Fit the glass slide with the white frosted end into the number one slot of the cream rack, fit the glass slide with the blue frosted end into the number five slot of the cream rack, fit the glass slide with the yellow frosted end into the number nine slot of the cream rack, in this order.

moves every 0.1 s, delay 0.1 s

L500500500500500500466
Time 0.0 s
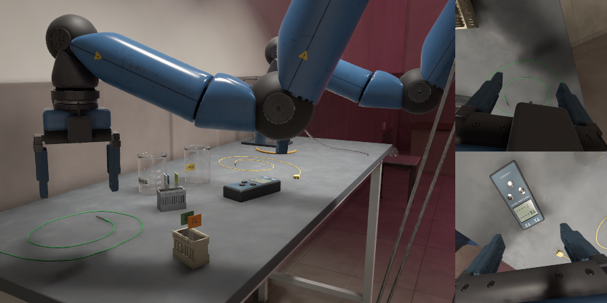C511 R526548507492600503458494591094e601511474 L441548410497600501410498457094e518512398

L500501506497506501500
L499502516493514503500
L499503526489523505500
L500503534485531507500
L501501540482536508500
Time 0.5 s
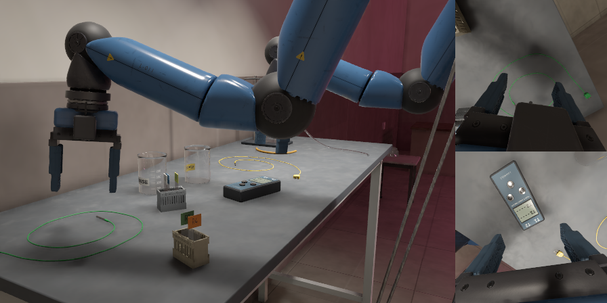C511 R526548506492600503458494591094e601511474 L440549416493599492403491477079e519512401

L503498543481537508500
L505495544480538508500
L506493544479538508500
L507491543480535508500
L509489541481532507500
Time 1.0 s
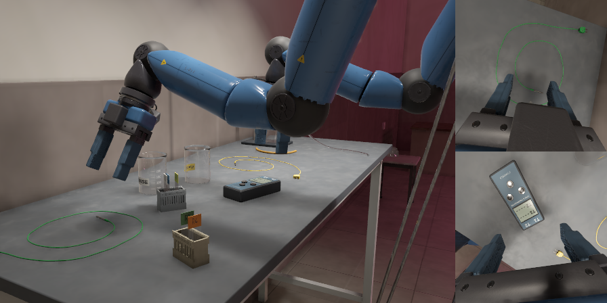C511 R526548507492600503458494591094e601511474 L442547442461587470419483557060e526513411

L510489537483528507500
L510489532485524506500
L509491525488518505500
L507493519492514504500
L505496511495509502500
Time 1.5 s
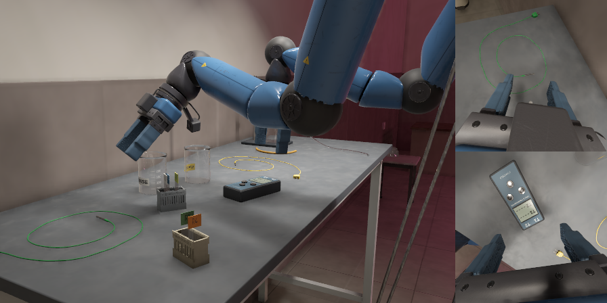C511 R526548507492600503458494591094e601511474 L447542460438572470455498589060e532514415

L502498504
hold
hold
B499499500
B495495500
B488487500
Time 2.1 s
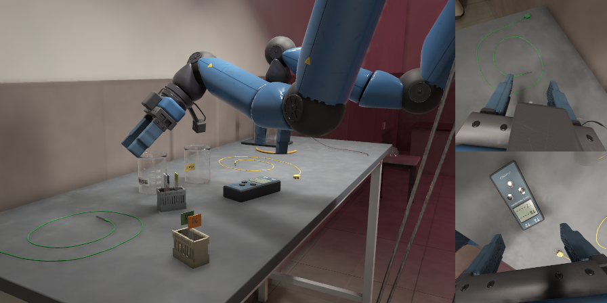C511 R526548507492600503458494591094e602511474 L448541462435571471460500591060e534514416

B480479500
B473472500
B468467500
B467465501
B468467501
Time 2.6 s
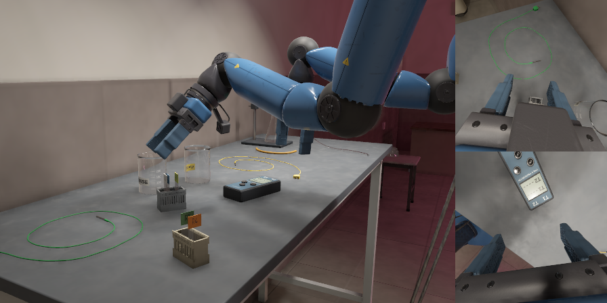C511 R542548505492600503458494591094e618511473 L465541460436571471459500591060e550514414

B471470500
B476475500
B484483500
B492492500
hold
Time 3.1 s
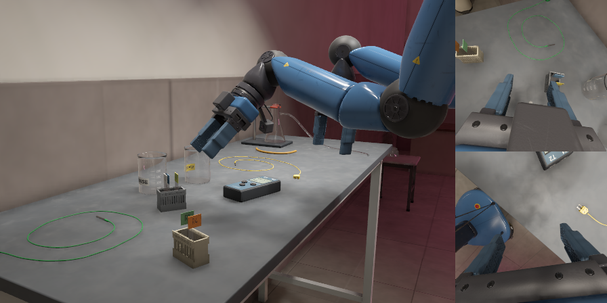C511 R564548503491600503458494590094e639511471 L486540458435571471459500591060e571514412

hold
hold
hold
hold
L501498500500500500478
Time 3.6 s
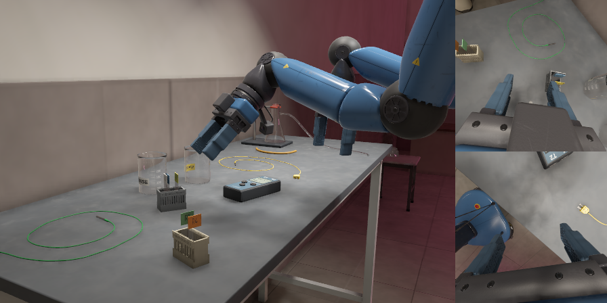C511 R563548503492600503458494590094e639511471 L486541458436571471459500591060e572514412

L491501504
L480505509
L471507513
L466506516500501500500
L468505516
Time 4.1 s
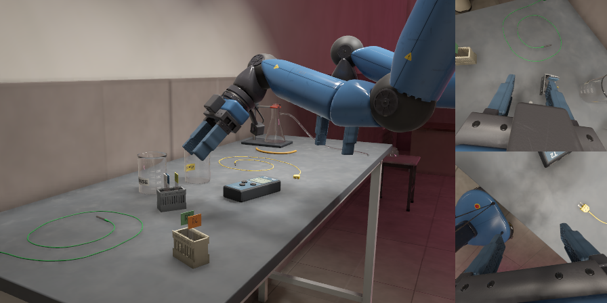C511 R564548503492600503458494591094e640511471 L481542460436571471459500591055e567511417

L473504514
L479505511
L483506508
L490510504
L496511502
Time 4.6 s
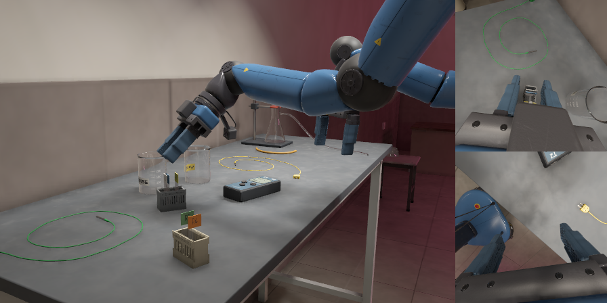C511 R564548503492600503458494591094e640511471 L465546468435571471460500591038e556504425

L499508501
L500502500
hold
hold
L499506500500500501497
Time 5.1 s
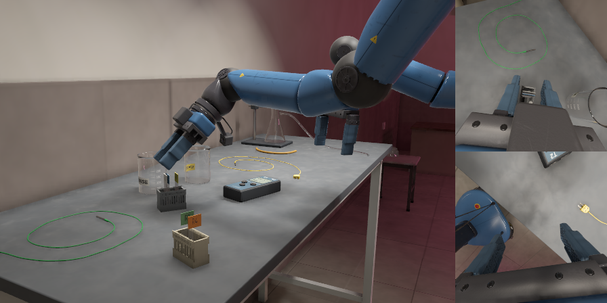C511 R564548503492600503458494590094e640511471 L463549468435571472460500592038e555503426

L498512500500500501497
L498511501
L499506501
L500503500
L501501499500499500497
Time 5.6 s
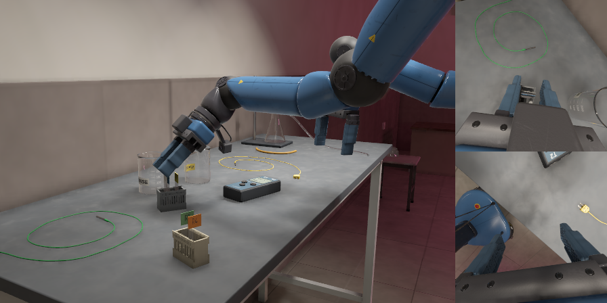C511 R564548503492600503458494591094e640511471 L463554469435570472460500592035e555503427

hold
L500499500500500500497
hold
L500500500500500500497
hold
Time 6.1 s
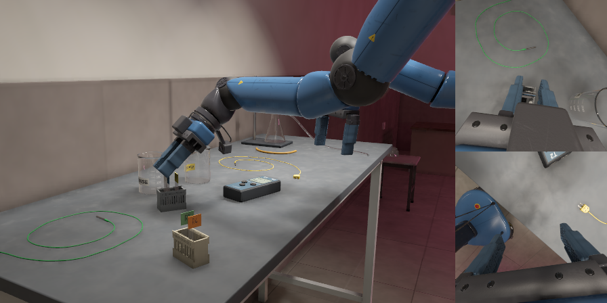C511 R564548503492600503458494591094e640511471 L463554469435570471459500591029e554503427

L501499500500500500497
hold
L500500500500500500497
hold
L500499500500500500497
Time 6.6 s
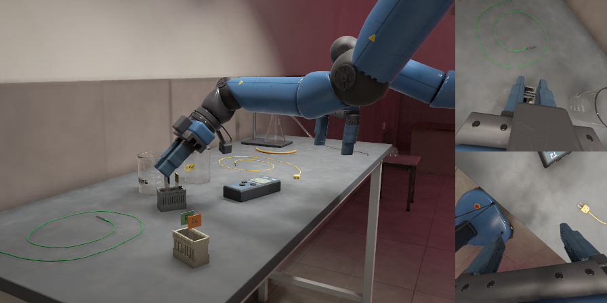C511 R564548503492600503458494590094e640511471 L463554469435570471459500591025e554503427

L500494499500500500497
L501489499500500500497
L501482500500500500497
L500478500500500500497
L500478500500500500497
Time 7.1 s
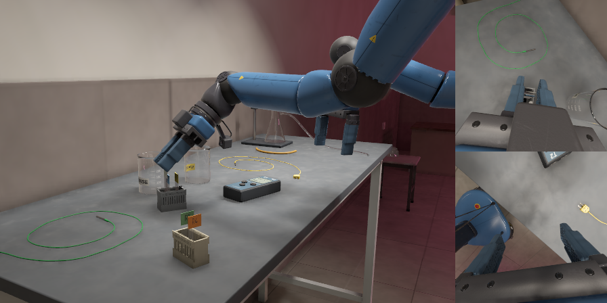C511 R564548503492600503458494591094e640511471 L463550468435570471459500591025e555503426

L500482500500500500497
L500490500500500500497
L500497500500500500497
L500499500500500500497
L500499500500500500497
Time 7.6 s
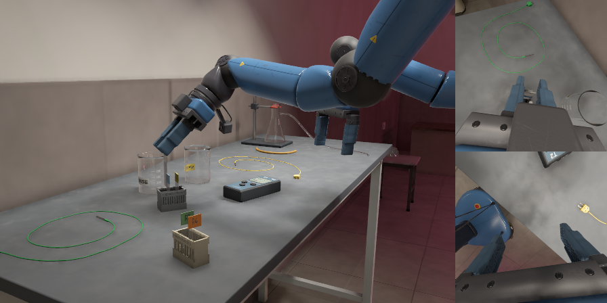C511 R564548503492600503458494591094e640511471 L463542468435570471459500591025e555503426

L500499500500500500497
L500500500500500500497
L500493500500500500497
L500481500500500500497
L501474498500501500500
L501475495500503501500
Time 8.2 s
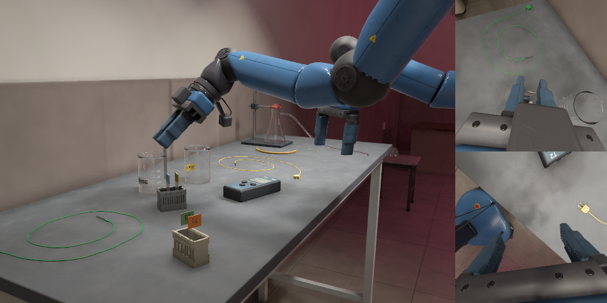C511 R564548503492600503458494591094e640511471 L463538469435571472460500591025e555503426

L501480488500507500500
L501485479500513500500
L501490469500519500500
L502494461500524500500
L503497456500526500500
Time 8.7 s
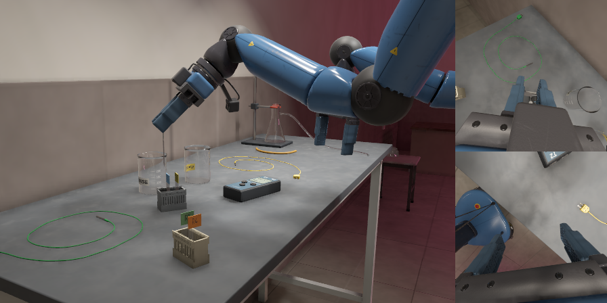C511 R564548503492600503458494591094e640511471 L463528458430571489483499599025e560509416

L504499455499527501500
L504500455499527501500
L504501456500527500500
L505502456500527500500
L505502456500527500500
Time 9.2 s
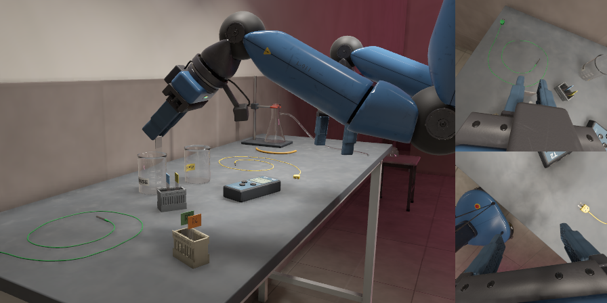C511 R564548503492600503458494591094e639511471 L466528433433571524534499594025e574517395

L505502456499527500500
L504503455499527500500
L504503455500527500500
L505503455500527500500
L506503456500527500500
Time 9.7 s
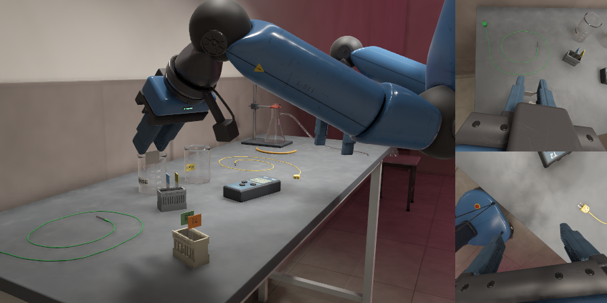C511 R564548503492600503458494591094e640511471 L468529411451570551572500569025e571517387

L505504459499525500500
L505503463499522500500
L504502469500519500500
L503502475500515500500
L503502481499511500500
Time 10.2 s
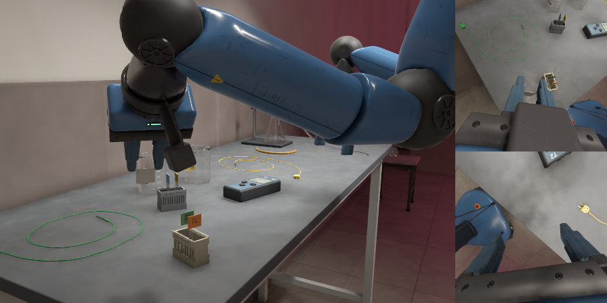C511 R564548503492600503458494590094e640511471 L471531388479570569596500529025e556511377

L502501488499507500500
L501500495
L501500499500501500500
hold
L500500500500500500497
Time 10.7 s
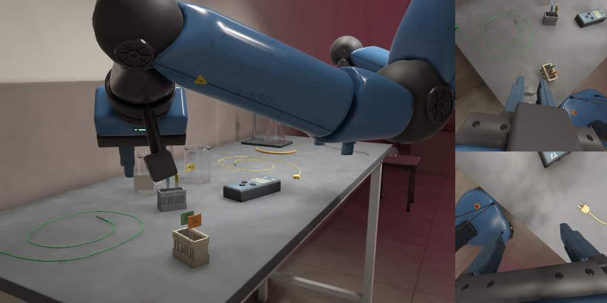C511 R564548503492600503458494591094e640511471 L472532383485570570598501520025e552509373

L502500504500497500497
L507500512500491500497
L515499523500484500500
L521498531500479500500
L523497533500479500500
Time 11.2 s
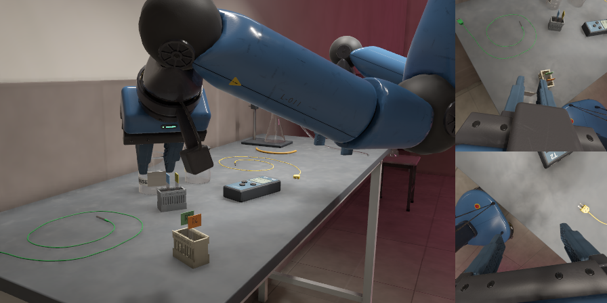C511 R564548503492600503458494590094e639511471 L475532388476570567594501533025e560513377

L521496531500482499500
L518499526501485499500
L513504519501489500497
L508512512500493500497
L504520506500497500497
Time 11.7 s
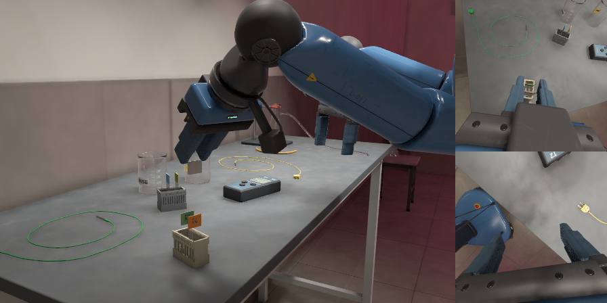C511 R564548503492600503458494591094e640511471 L486532404456571555578500562025e583518388

L501523502501499500497
L500521500
L500515499
L501507500
hold
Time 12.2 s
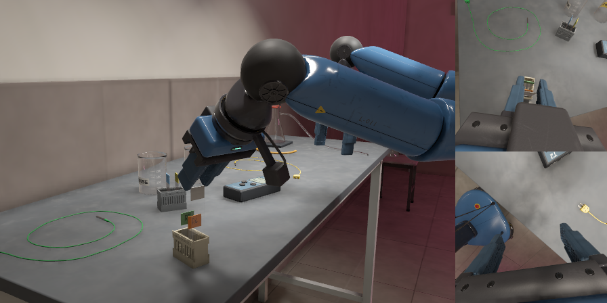C511 R564548503492600503458494590094e639511471 L486542405455570555577499564025e589518389

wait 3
L500499500500500500497
L500499500500500500497
L500500500500500500497
L500500500500500500497
L500500500
L500501500500500500497
L500503501500500500497
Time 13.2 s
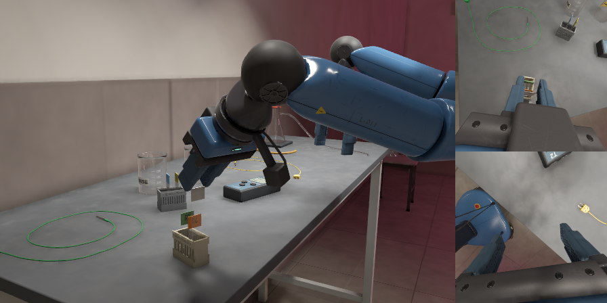C511 R564548503492600503458494591094e640511471 L486542405455571555577500564025e589518389

L500505501
L500506500
L500505500
L500505500
L500505500
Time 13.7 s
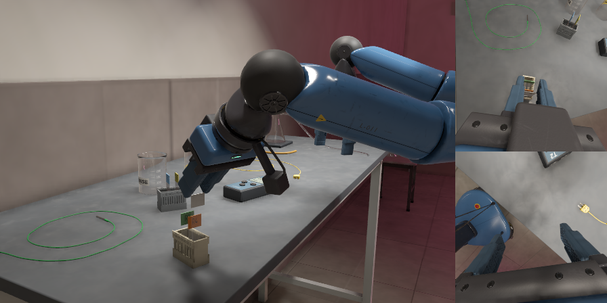C511 R564548503492600503458494591094e640511471 L486545405455571555577499564025e589518389

L500505499
L500506499
L501506500
L501505500
L500505500
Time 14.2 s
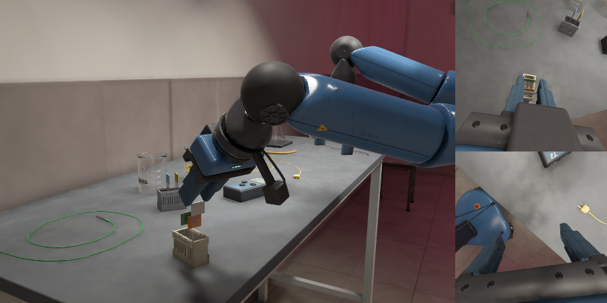C511 R564548503492600503458494591094e640511471 L486548405455571555577500564025e590518389

L500505500
L500505500
L500505500
L500505500
L501506500
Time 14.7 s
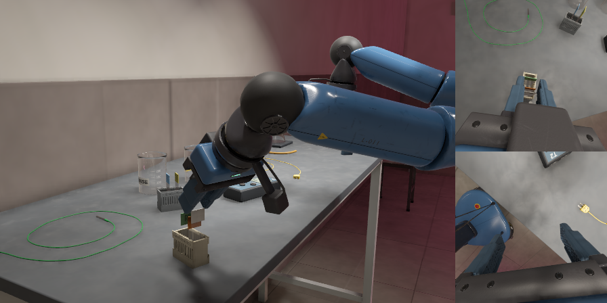C511 R564548503492600503458494591094e640511471 L486551405455571555577499564025e590518389

L501506500
L500505499
L500504499
L500502500
hold
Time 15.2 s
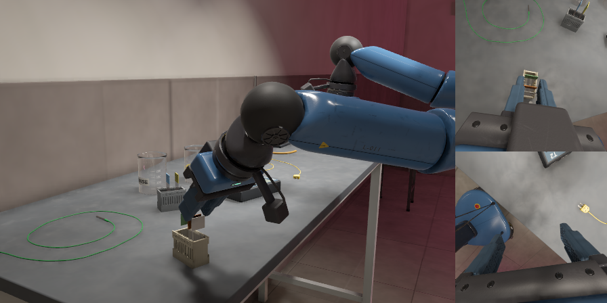C511 R564548503492600503458494591094e640511471 L486554405455570555577499564025e590518389

hold
L500501500500500500515
L500501500500500500510
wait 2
L500500500
hold
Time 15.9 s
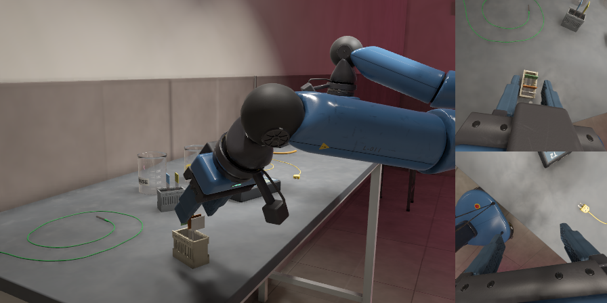C511 R564548503492600503458494591094e640511471 L486554405455570555577500564040e591518389

hold
hold
L500496500
L500486500
L499479504500498500500
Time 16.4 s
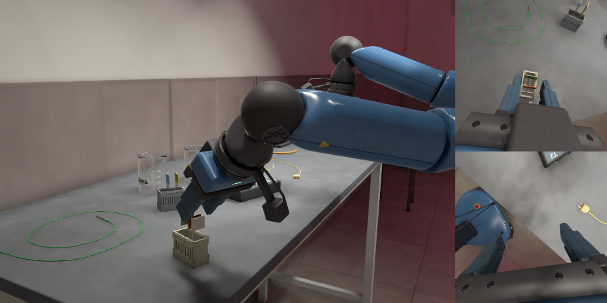C511 R564548503492600503458494591094e640511471 L486553405455571555577500564035e591518389

L496480511501493501500
L493486520501488501500
L490490530501482501500
L487491537501477502500
L486494541501475502500
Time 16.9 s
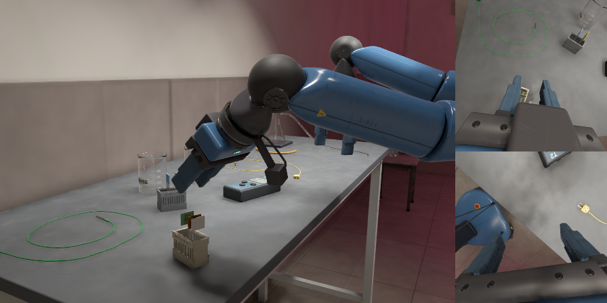C511 R564548503492600503458494591094e639511471 L482545416443569544561500579035e594518389

L485495542501475503500
L485496542501475503500
L485497543502475503500
L484498545501474503500
L485499545501473503500
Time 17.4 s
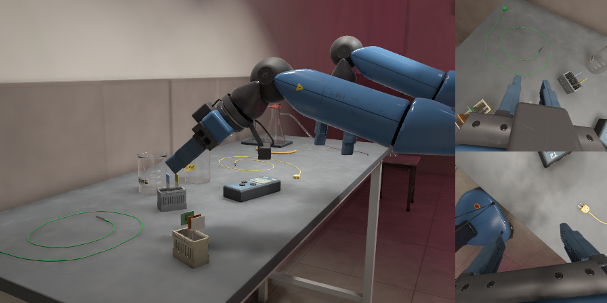C511 R564548503492600503458494590094e639511471 L474543439426566513518500598035e587518390

L485499545501474503500
L486500543500475502500
L488502538500477502500
L490504533500481502500
L493507525500486501500
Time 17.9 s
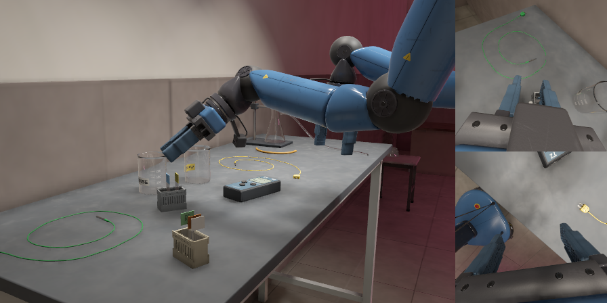C511 R564548503492600503458494591094e640511471 L467543461424562480475500597035e566512414

L495510518500490501500
L498514509500495500500
L499514503
L500509500
hold
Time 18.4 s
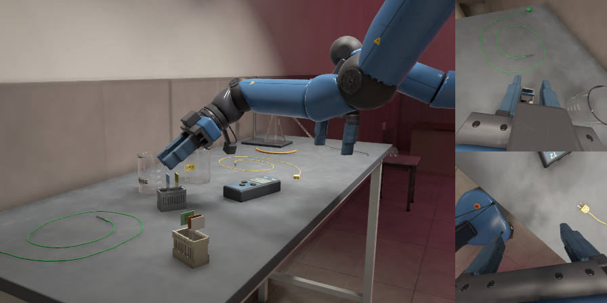C511 R564548503492600503458494590094e640511471 L465549469427561468459500591035e558504427

hold
hold
L500505500500499500497
L500510500500499500497
L500510500
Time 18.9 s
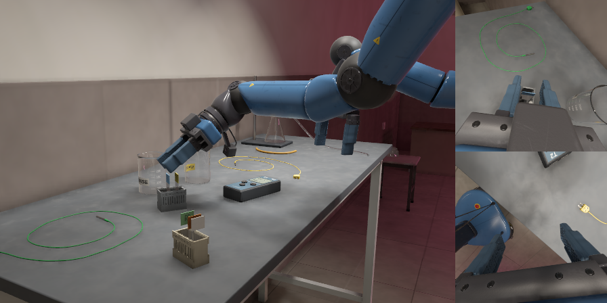C511 R564548503492600503458494591094e640511471 L464552469428561467459500591035e557504427

L500507500
L500503500
hold
hold
L500500500500500500497
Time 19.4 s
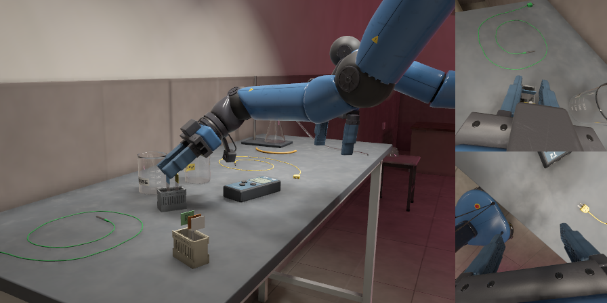C511 R564548503492600503458494591094e640511471 L464554469428561467459500591032e557503428

L500500499500500500497
L500499500500500500497
hold
L500500500500500500497
hold
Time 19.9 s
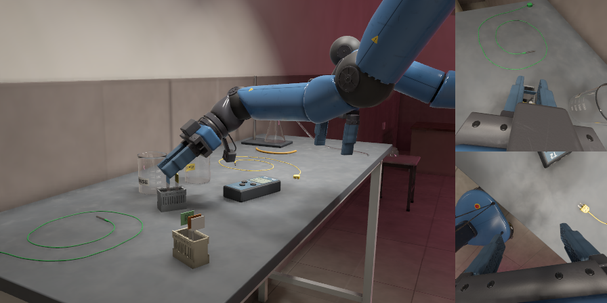C511 R564548503492600503458494591094e640511471 L464554469428561467459500591026e557503428

L500500499500500500497
hold
L500497500500500500497
L500492500500500500497
L500486500500500500497
L500480500500500500497
L501478499500499500497
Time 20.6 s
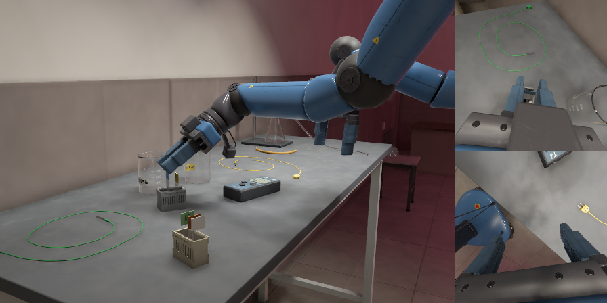C511 R564548503492600503458494591094e640511471 L464551469428561468459500591025e557504427

L501479499500499500497
L500485500500500500497
hold
L500499500500500500497
L500499500500500500497
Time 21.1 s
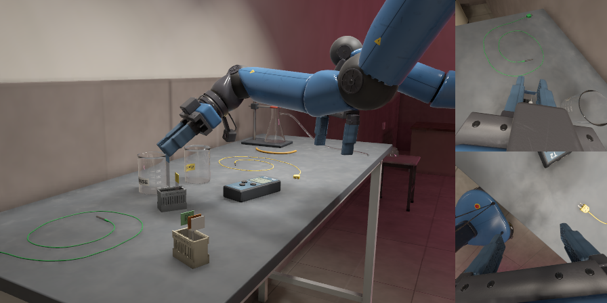C511 R564548503492600503458494591094e640511471 L464542469428561467459500591025e558504427

L500499500500500500497
L500493500500500500497
L500482500500500500497
L500475499500501500497
L501473497500502500500
L503476491500505500497
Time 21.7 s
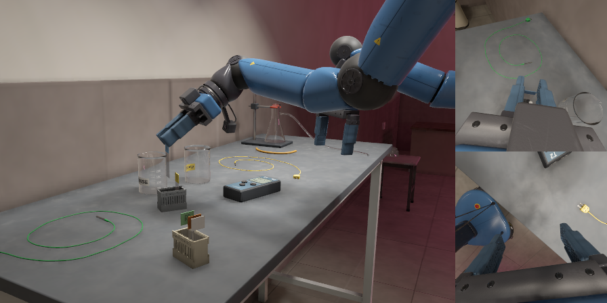C511 R564548503492600503458494591094e640511471 L464536469428561468459500591025e558504426

L504480483500511501497
L507486474500516500500
L509490467500521500500
L511493462499524501500
L512495460499525501500
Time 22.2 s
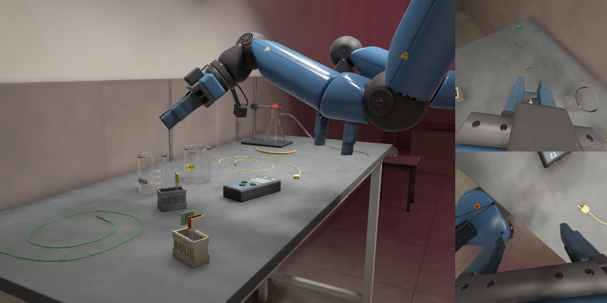C511 R564548503492600503458494591094e639511471 L467527461423562483478500598025e567513412

L512497460500525500500
L512499460500525500500
L512500460500525500500
L513501460500525500500
L513502460500525500497
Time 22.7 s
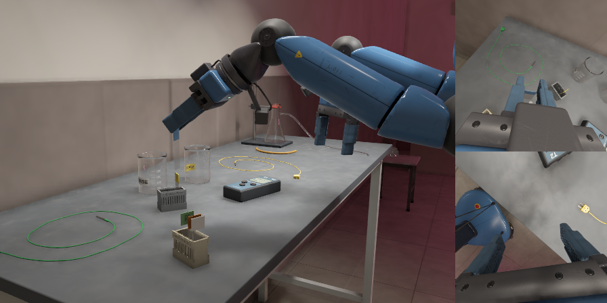C511 R564548503492600503458494591094e640511471 L474525436425562524530500595025e585518391

L512503461500525500497
L512505463500523501497
L511508467500521501497
L509512473499517500500
L507515479499513500500
